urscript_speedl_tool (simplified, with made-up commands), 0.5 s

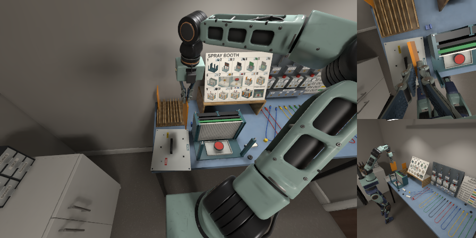R 35 381 459, -2 99 11, 99 1 11, 5. Base. Head -5 49. Camera 728, 0 75 66, 100 0 0

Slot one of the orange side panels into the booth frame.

speedl(in_tool([-0.137, 0.117, -0.080, -0.02, 0.00, -0.01]), a=5)
rq_move(255)
set_base([0.000, 0.000, 0.000])
set_head([0.00, 0.00])
